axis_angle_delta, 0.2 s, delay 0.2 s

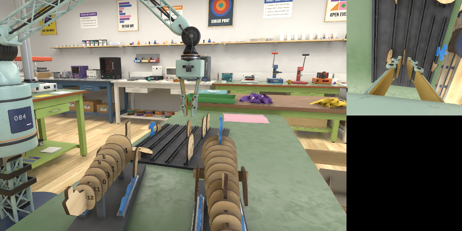R 948 209 139, -1 -1 -100, -100 0 1, 22. Camera 1202 -857 363, -29 93 -22, 95 30 0

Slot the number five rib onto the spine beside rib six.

position: 0.0 0.0 -0.9; rotation: 0.76 -0.43 -0.48 1.0
